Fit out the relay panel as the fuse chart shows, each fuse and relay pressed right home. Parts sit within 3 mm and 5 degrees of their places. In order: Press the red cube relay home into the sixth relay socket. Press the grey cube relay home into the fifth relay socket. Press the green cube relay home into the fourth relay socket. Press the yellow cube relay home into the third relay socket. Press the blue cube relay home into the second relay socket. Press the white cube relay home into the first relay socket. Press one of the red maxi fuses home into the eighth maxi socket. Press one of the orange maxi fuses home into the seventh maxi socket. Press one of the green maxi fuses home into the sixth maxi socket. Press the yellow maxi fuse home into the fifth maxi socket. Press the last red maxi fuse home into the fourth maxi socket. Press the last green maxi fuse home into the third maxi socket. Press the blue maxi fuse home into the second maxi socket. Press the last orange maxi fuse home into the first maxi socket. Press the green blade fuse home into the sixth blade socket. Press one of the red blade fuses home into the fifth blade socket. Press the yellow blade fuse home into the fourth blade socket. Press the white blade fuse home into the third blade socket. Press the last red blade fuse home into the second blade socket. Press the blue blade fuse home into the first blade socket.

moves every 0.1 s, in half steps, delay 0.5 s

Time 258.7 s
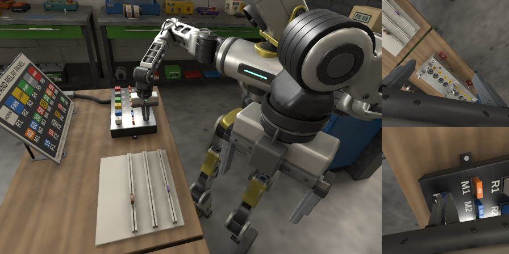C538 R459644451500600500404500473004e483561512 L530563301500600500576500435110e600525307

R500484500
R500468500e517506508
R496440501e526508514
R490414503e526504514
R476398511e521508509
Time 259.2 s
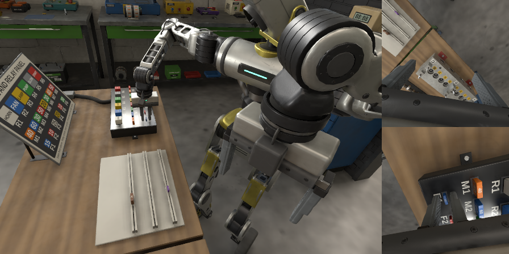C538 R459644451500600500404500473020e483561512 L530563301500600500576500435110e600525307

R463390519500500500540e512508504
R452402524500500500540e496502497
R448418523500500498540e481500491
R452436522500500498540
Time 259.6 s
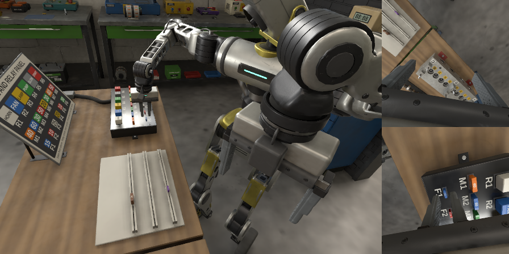C538 R458636451500600500404500473020e487561514 L530563301500600500576500435110e600525307

R461454519500500500540
R472470512502500500519e488484496
R483482508e490482497
R492492503500500500500e498490500
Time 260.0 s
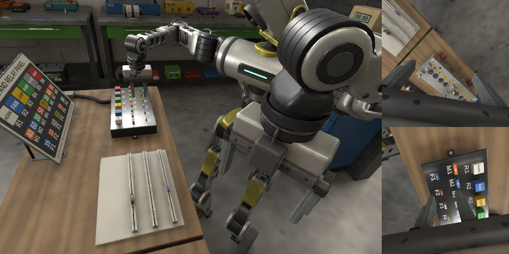C538 R451613454500600500404500473053e490563515 L530563301500600500576500435110e600525307

hold
hold
hold
hold
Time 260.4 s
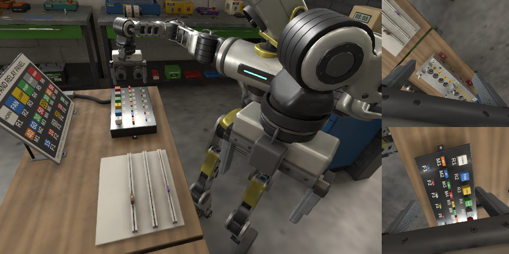C538 R443602458501600500404501473110e486561514 L530563301500600500576500435110e600525307

hold
hold
hold
hold
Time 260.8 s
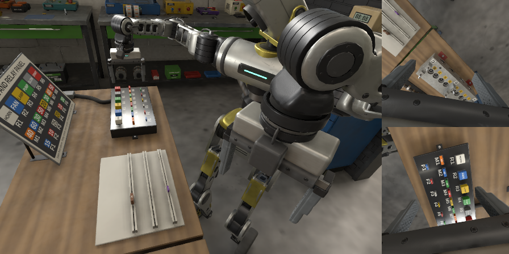C538 R442601459501600500404500473110e486560514 L530563301500600500576500435110e600525307

hold
hold
hold
hold
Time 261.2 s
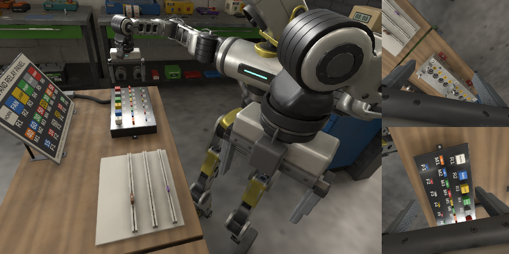C538 R442601459501600500404500473110e486560514 L530563301500600500576500435110e600525307

hold
hold
hold
hold
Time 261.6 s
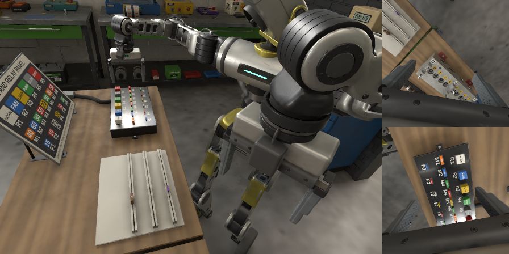C538 R442601459501600500404500473110e486560514 L530563301500600500576500435110e600525307

done
